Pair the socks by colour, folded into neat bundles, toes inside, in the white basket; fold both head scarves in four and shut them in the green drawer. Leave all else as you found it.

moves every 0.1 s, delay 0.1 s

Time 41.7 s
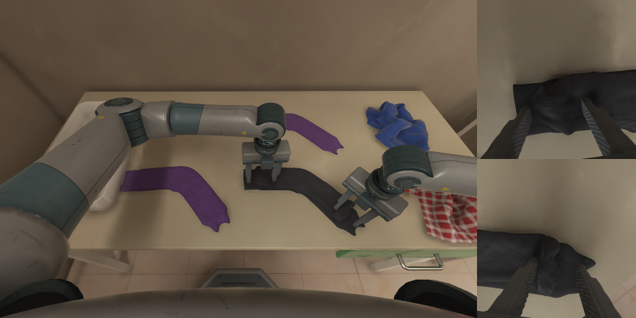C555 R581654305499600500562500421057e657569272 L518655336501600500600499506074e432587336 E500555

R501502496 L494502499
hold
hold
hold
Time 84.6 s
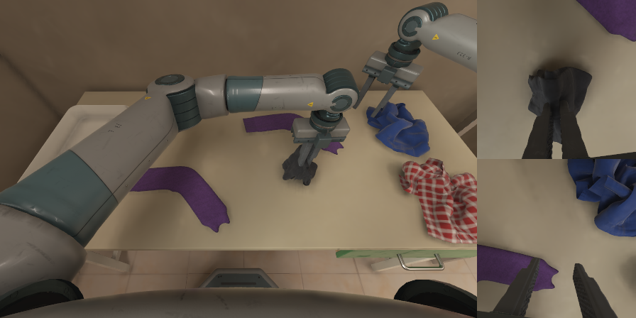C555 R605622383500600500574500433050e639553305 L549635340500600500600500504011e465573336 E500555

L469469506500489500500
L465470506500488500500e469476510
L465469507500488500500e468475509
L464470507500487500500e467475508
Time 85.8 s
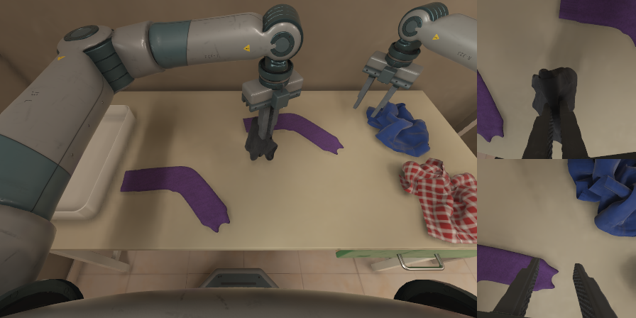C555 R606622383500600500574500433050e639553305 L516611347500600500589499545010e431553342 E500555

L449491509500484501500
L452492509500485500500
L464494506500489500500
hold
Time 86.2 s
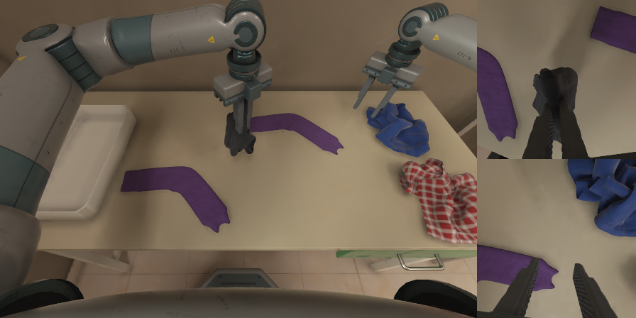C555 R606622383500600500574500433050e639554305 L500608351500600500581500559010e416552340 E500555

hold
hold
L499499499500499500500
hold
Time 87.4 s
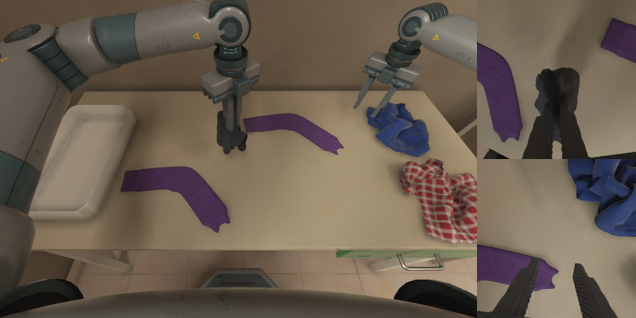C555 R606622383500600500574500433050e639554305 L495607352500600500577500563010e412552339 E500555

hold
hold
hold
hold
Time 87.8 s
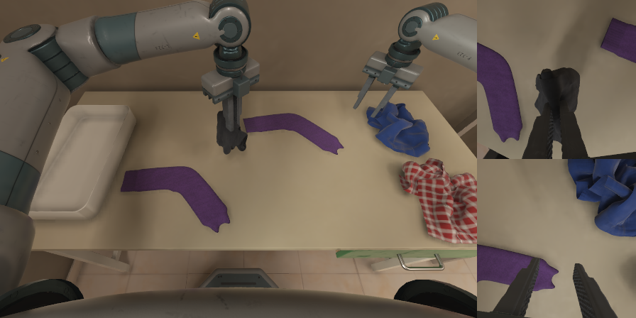C555 R606622383500600500574500433050e639554305 L495607352500600500577500563010e412552339 E500555

L480499504501496500500
L460498510501492499500
L444498515501488499500
L437498517501487499500
L437498517501487499500
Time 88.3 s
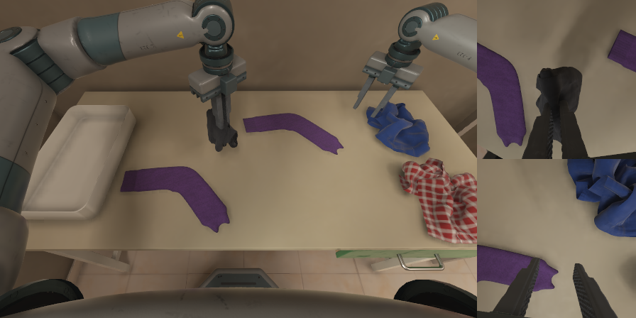C555 R606622383500600500574500433050e639554305 L485607354500600501573499568010e402552336 E500555

L438497517502487499500
L438497517502487499500
L437498518502487500500
L437498518502487500500
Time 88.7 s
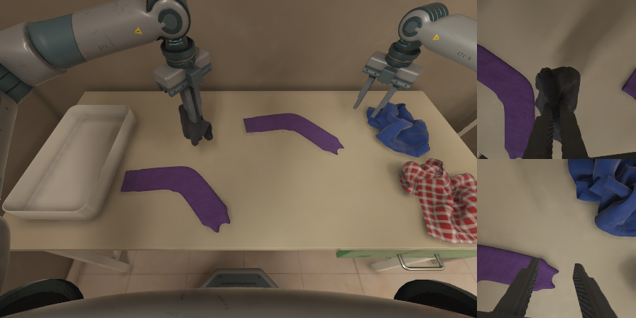C555 R606622383500600500574500433050e640554304 L468607360501600502564497577010e386553329 E500555

L437498518502487500500
L437498517502487499500
L437498517501488499500
L437498517501487499500
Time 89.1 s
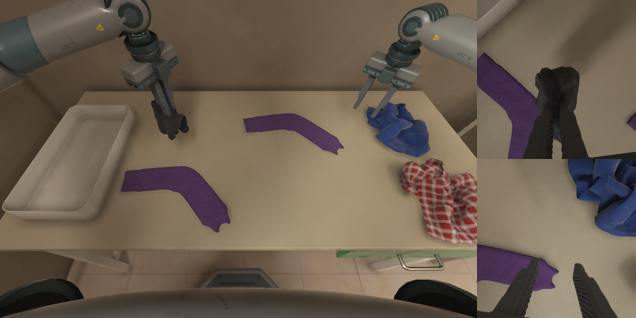C555 R606622383500600500574500433050e640554305 L446606367502600505551495586010e373553320 E500555

L437498517502487499500e471496474
L438498517502487500500
L438497517502487500500
L438496517502488499500
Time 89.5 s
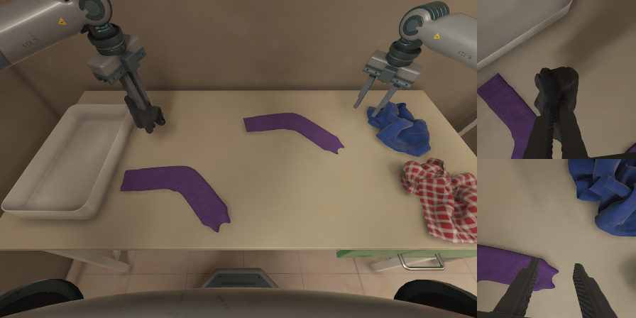C555 R606621383500600500574500433050e640553305 L425605373502600506539494592010e363551311 E500555

L438498517502488499500
L440500517504488499500
L443501518505488500500
L445502518507489500500
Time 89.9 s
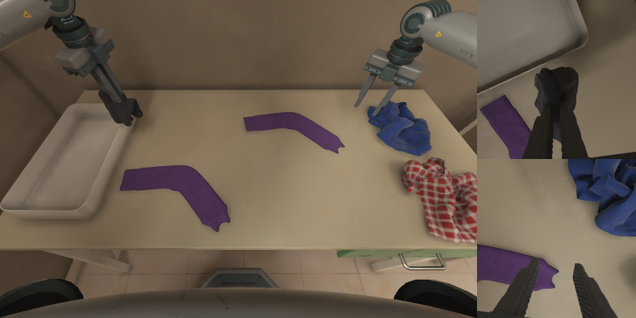C555 R606620383500600500574500433050e640553305 L408604378503600508528492596010e356550303 E500555

L446502518507489500500
L446503518508489499500
L446503518508489499500
L446503517508489499500e491500487
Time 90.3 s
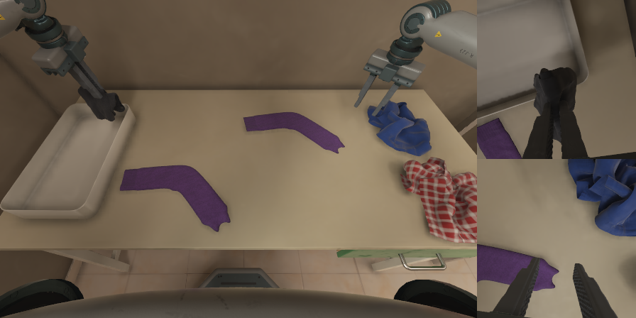C555 R606620383500600500574500433050e640553305 L388605385502599516515484598010e352551297 E500555

L448504517508490500500
L456513514509492500500
L466525510511494500500
L473532507512495500500
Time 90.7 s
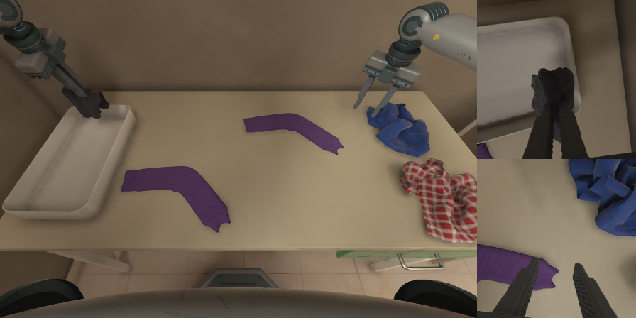C555 R606621383500600500574500433050e640554305 L372609391501597524504476597010e348554293 E500555

L477535505513496500500
L484533502511497500500
L492531500510499500500
L498529498509500500500
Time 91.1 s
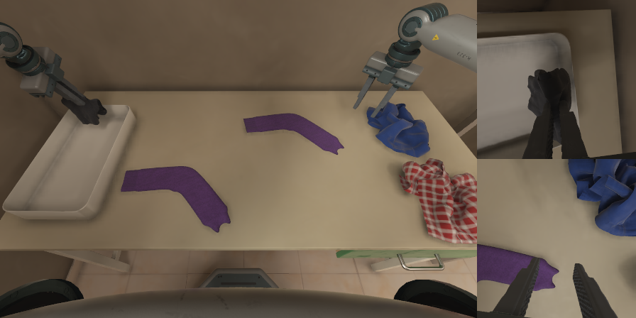C555 R606622383500600500574500433050e640554305 L364620393500593536500464593010e344559285 E500555

L500528497509500500500
L500528492511499500500
L500529486513499500500
L500529479514500500500
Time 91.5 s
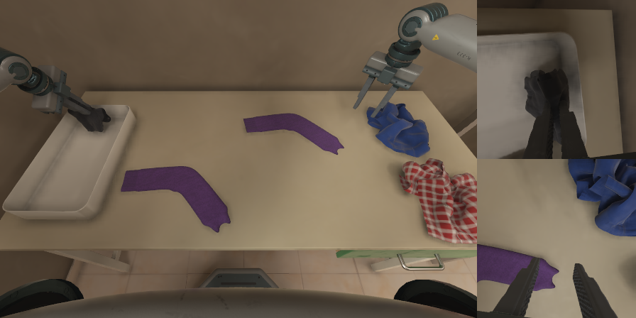C555 R606622383500600500574500433050e640554305 L363630392499589545500455589010e342562279 E500555

L501528473514500500500
L501527469513500499500
L501526466513500499500
L501523466512501499500
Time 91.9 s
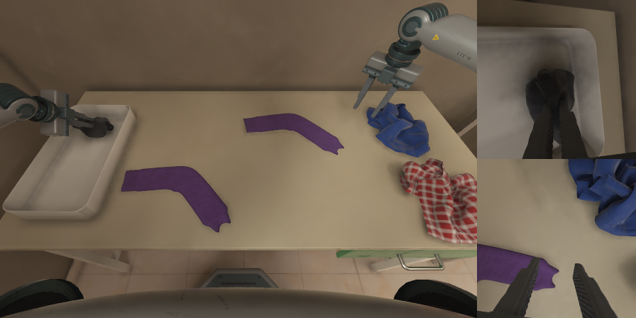C555 R606621384500600500574500433050e640554305 L363639385498581558499442581010e338564267 E500555

L501520467511501500500
L502517470509501500500
L502514475507501500500
L502508483
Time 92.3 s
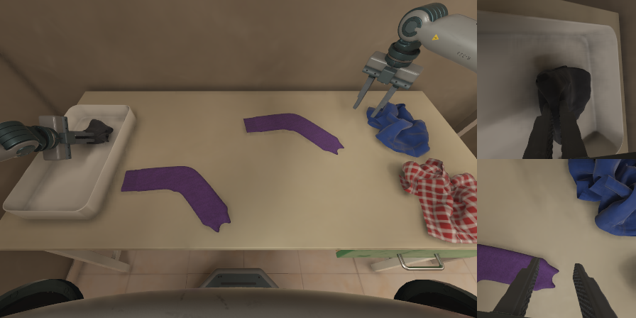C555 R606622384500600500574500433050e640554305 L363647375499574568500432574010e335563256 E500555

hold
L501500496501500499500
hold
hold
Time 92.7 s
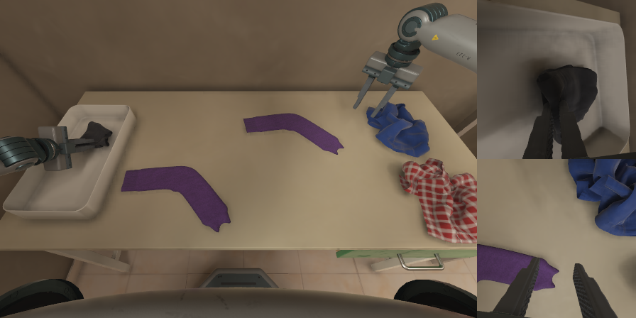C555 R606622384500600500574500433050e640554305 L363649371500571570500430571010e334563253 E500555

hold
hold
hold
hold
hold
L500499499
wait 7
L501498499501500501510
L501498499501500501514
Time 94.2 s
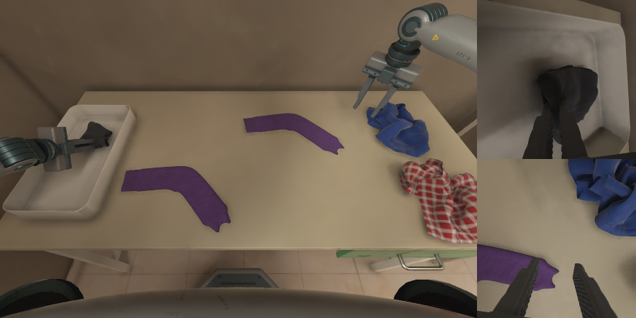C555 R606622384500600500574500433050e640554305 L363649371500571570500430571010e334563253 E500555

L500497499
L500496499500500500504
L500493496
L501490492500500500504
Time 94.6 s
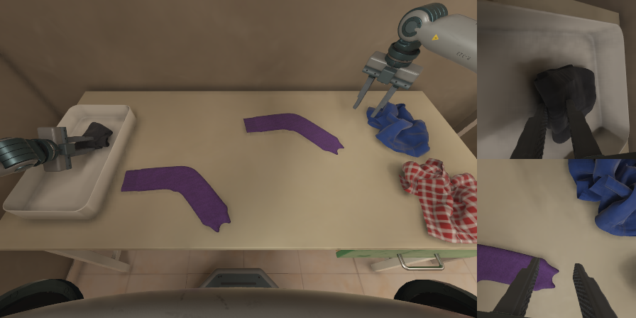C555 R606622384500600500574500433050e640554305 L363649371500571571500429571028e334562253 E500555

L501488489
L500487487
L500485485
L500483484500500500504
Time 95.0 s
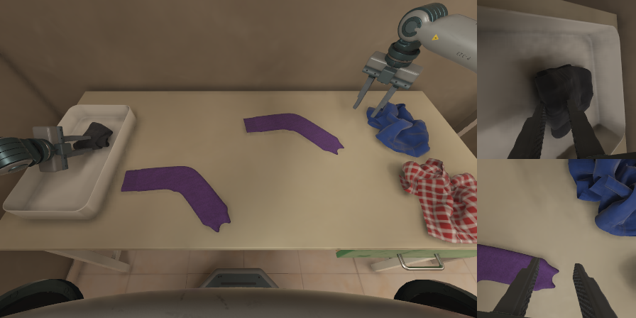C555 R606622384500600500574500433050e640554305 L363646369500571571500429571032e333560250 E500555

L501481483
L501480485499500500500
L504481491494502500500
L507481498488505501500
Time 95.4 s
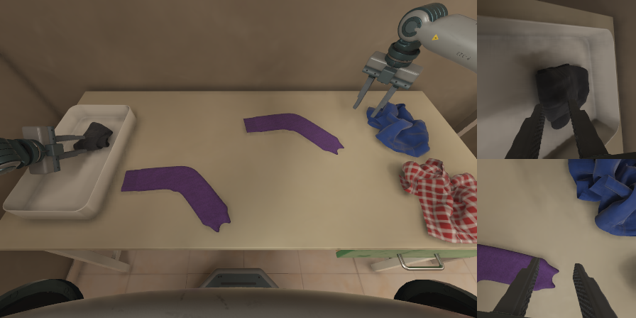C555 R606622384500600500574500433050e640554305 L363640363499571571500429571036e332556245 E500555

L511481503484507501500
L513481505482508501503
L514481505481509501500
L514480505481509502500
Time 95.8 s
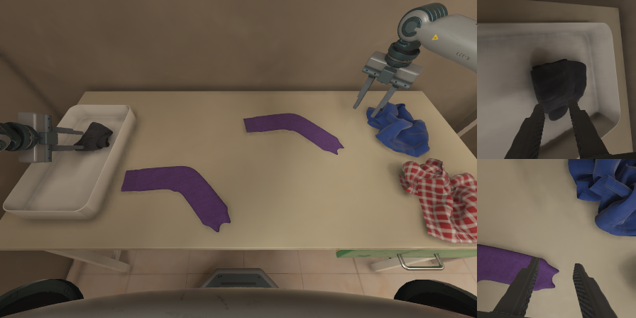C555 R606622384500600500574500433050e640554305 L365635364502581559505441580039e333556248 E500555

L514481505480509502500
L514481506481509502500e511509546
L516483508482509502500e513506549
L519485509484510503504e515506549
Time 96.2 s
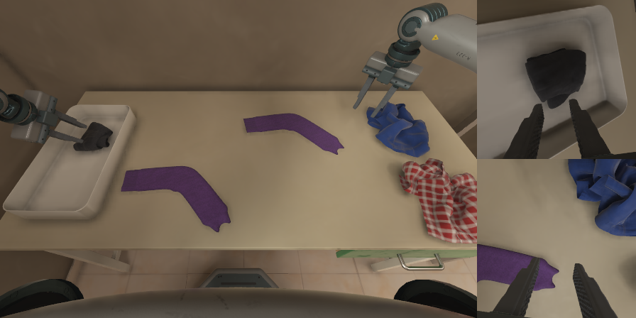C555 R606622384500600500574500433050e640554305 L369629366505591540514460590039e335559259 E500555

L521487510485512504500
L521488511486512505500
L521488512486512505500
L520488511487512504500
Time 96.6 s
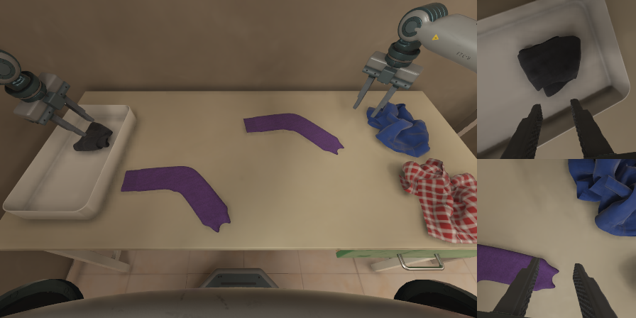C555 R606622384500600500574500433050e640554305 L375625369506597523527477593043e340560274 E500555

L515491508491509503500
hold
hold
hold
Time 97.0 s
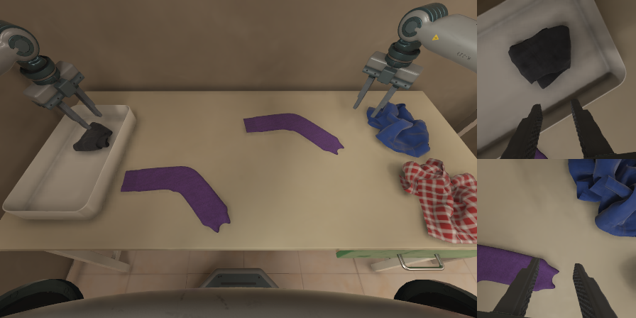C555 R606622383500600500574500433050e640554305 L380622372504599511537488592043e345561286 E500555

L500499499500500500500
hold
R499500499 L510499502499502500500
R498501498 L525499505497505501500
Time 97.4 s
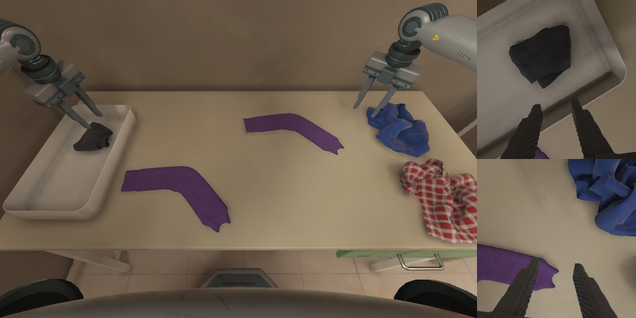C555 R606622383500600500574500433050e640554305 L380622372504599510538489592043e345561286 E500555

R496501497500501500500 L540499509496509502500
R496502497 L548499511495511503500
R496502497500501500497 L552499512494512503500
R496502497 L552499512494512503500
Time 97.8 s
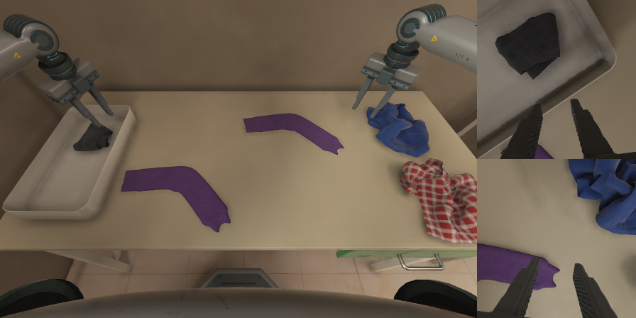C555 R605622383500600500574500433050e640554305 L390622375503600506545493589043e350562294 E500555

R495503496 L553500512495512503500
R493505495 L556503512497513502500
R491507494 L560505511499513501500
R491508494 L561507511500513500500
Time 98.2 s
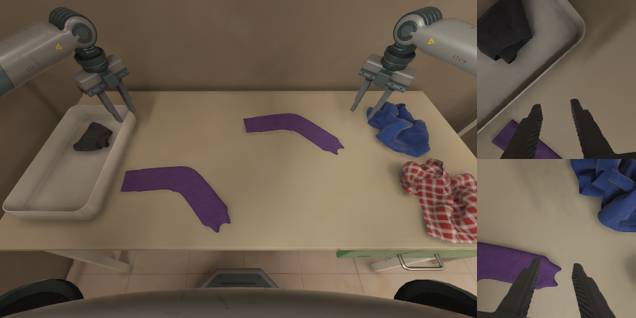C555 R604623382500600500574500432047e640554305 L405622378500600500556500583043e361563308 E500555

R491508494 L562507511500513500500
R491508494 L562508511500513499500
R490508494 L562508511500513499500
R490508494500501500500 L562508511500513499500
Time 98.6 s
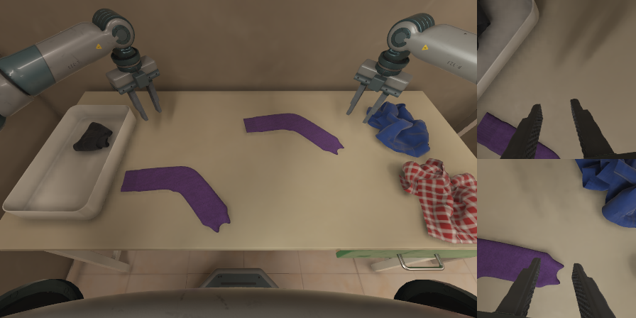C555 R600626381500600500574500432047e640556305 L427625383500600499569501573043e373565318 E500555

R490508494 L561507511501514500500
R490508494 L561507511501514500500
R490508494500500500497 L561507511501514500500
R490508494 L562507511500513500500
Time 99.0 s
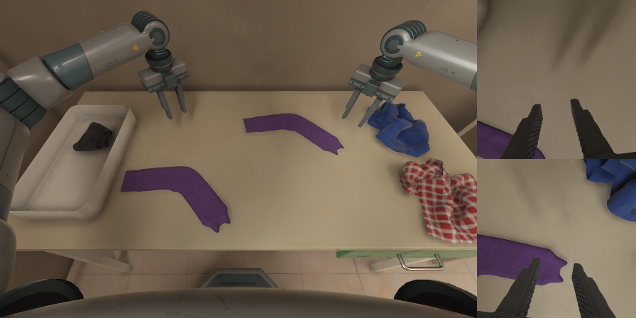C555 R597629379500600500573500432047e639557305 L447628387500600499579501561043e387567327 E500555

R490508494 L562507511500513500500
R490508494 L562508511501513499500
R490508494 L561508511501513499500
R490508494 L561507511501513499500
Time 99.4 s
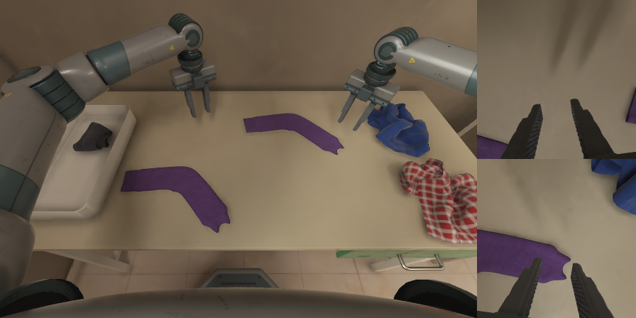C555 R594632377500600500573500432044e639559305 L465630390499600499586501551043e404568335 E500555

R490507494500501500500 L561507511501513500500
R490508494 L561507511501513500500
R490508494500501500497 L561507510501513500500
R489508494 L561507510500514500500
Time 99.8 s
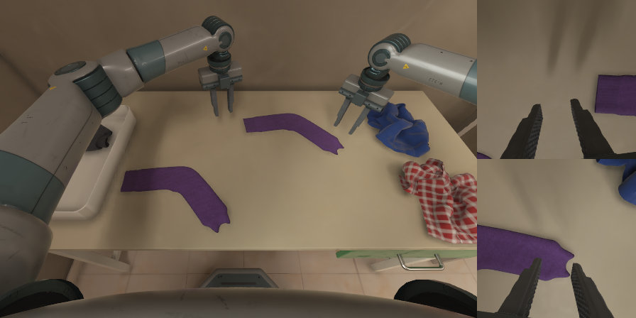C555 R591635376500600500573500431044e638560305 L487633395500600499593501536043e422568339 E500555

R489509494 L555510510501512499500
R490512494 L544516508501510499500
R491515494 L533522507501508500500
R491517494 L527525506501507500500
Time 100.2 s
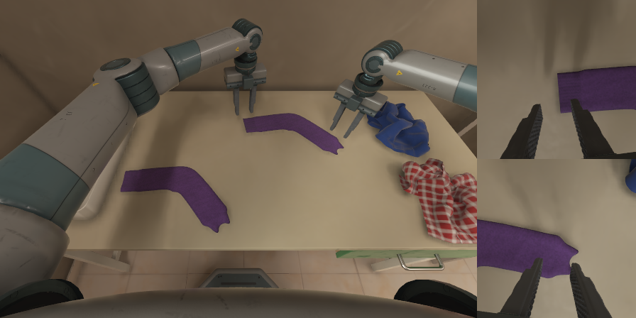C555 R588639374500600500572500431041e637562305 L505637398500600499597500522043e442568341 E500555

R492515495 L521521505501505500500
L513513503
hold
hold
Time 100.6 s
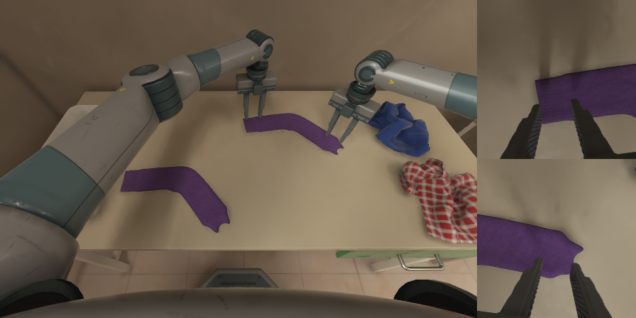C555 R586644373500600500572500431041e637564306 L513644400500600499599501516043e454570339 E500555

hold
hold
R500508499 L498507498
R500516500 L497516497500501499500
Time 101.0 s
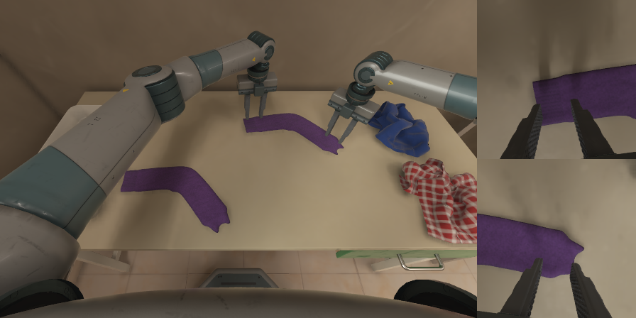C555 R585644373500600500572500431041e637564306 L514645401500600500599500516043e455570339 E500555

R499523500 L496523496
R499524500 L496524496
R498517500501499500500 L497517497
R499509499
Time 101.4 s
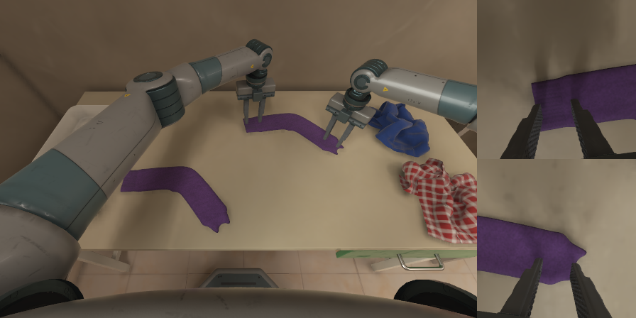C555 R586651373500600500572500431041e636567306 L513651400500600500599500515043e454574338 E500555

hold
hold
hold
R499499499
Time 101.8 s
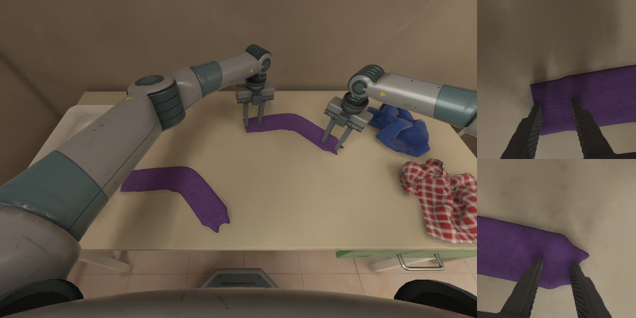C555 R586653373500600500573500432041e636569306 L513653400500600500599500515043e454575338 E500555

R499500499 L499500499
R499501499 L499501499
R499502499 L499502498
R499503499 L499503498
R499503499 L499503498
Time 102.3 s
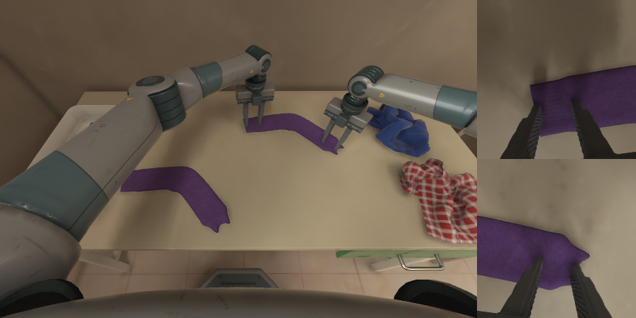C555 R586654373500600500573500432041e636569306 L513654400500600500599500515043e455575338 E500555

R499503499500500500494 L499503499500500500492
R498502500 L500502499
R497502501500500500490 L502502499500500500490
R496502502500500500490 L503502499500500500490
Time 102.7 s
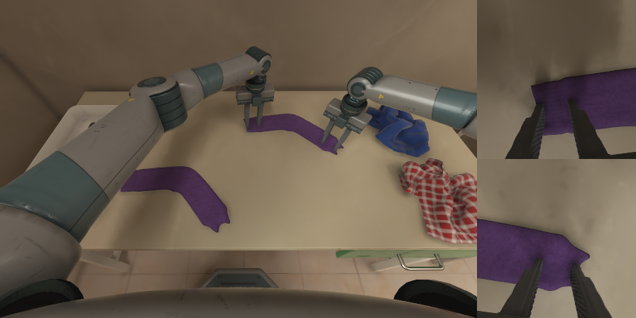C555 R585655373500600501573500432041e636569306 L513655400500600500599500515031e455576338 E500555

R496502502500500500490 L504502499500500500490
R496502502 L504502500
R496502502500500500490 L504502499500500499490
R496502503500500500490 L505502499500500499490
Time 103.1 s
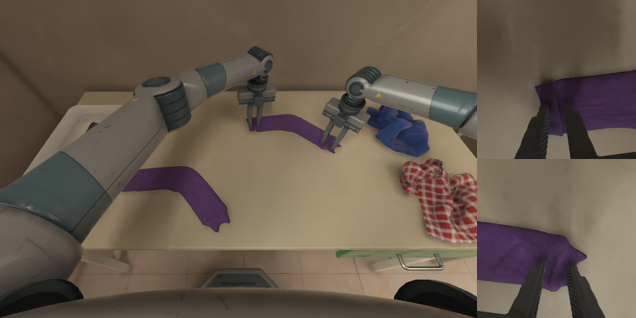C555 R584655375500600501573501432022e635570307 L515655400500600500599500515012e458576338 E500555

R496502502499500500490 L504502499500500499496
R496502502499500500490 L505502499
R496502502500500500494 L504502500500500500495
R496502503500500500494 L505502499
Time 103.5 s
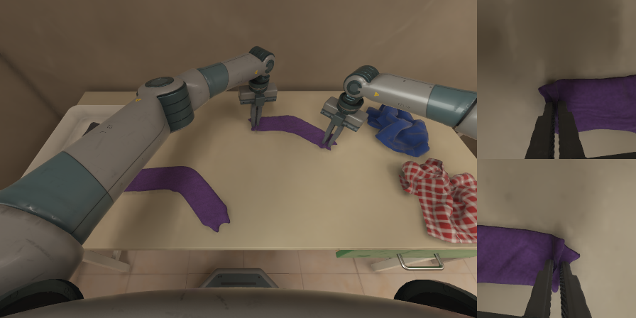C555 R583655376499600500573500432004e634570309 L516655401500600499599500515003e460575337 E500555

R496502502 L505502499
hold
R497502500
L500501499
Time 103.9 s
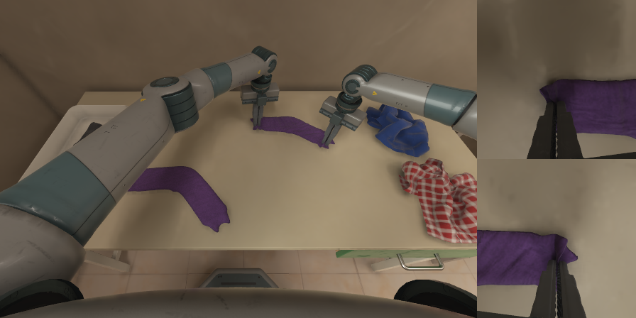C555 R583655376500600500573501432004e633570309 L517655401500600499599500515003e462575337 E500555

hold
L500502498
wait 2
R499495499 L499495498
R499488499500501499500 L499489498501501499500
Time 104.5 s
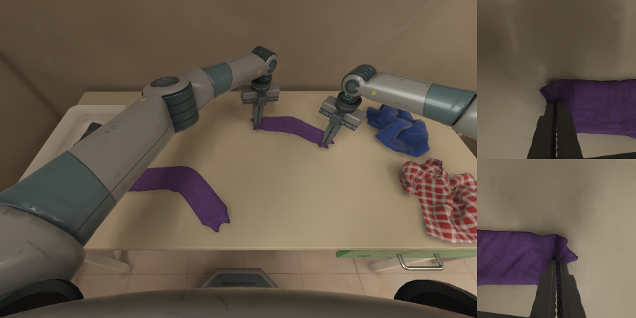C555 R582655377500600500573500432004e633570310 L517655401500600500599500515003e462575337 E500555

R499482499 L499483498
R498477499 L498478498
R494473496 L494473495
R490470494 L490469494
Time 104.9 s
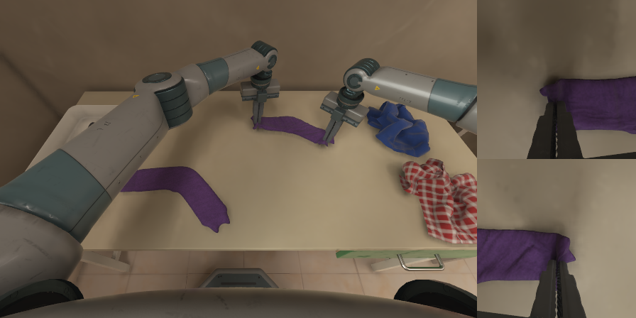C555 R582650376500600500572500431004e633568309 L517650400501600501599499514003e459573337 E500555

R486467493 L485467493
R484465492 L484466492
R483465492 L483466492
R482466491 L483466491
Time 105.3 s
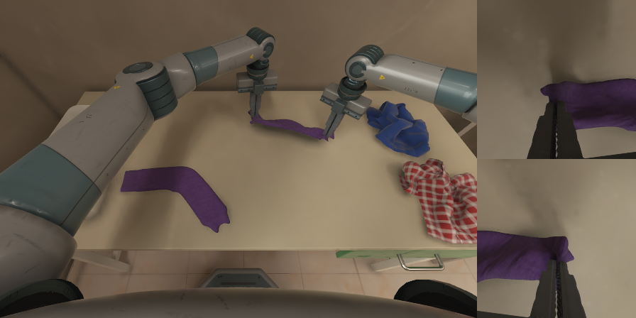C555 R578640374500600500572500431004e633564309 L513640399501600501599499514003e451569340 E500555

R478470489499501500500 L479470489
R473474487 L473473487
R469477485 L468477486499501500500
R466478484 L467478485
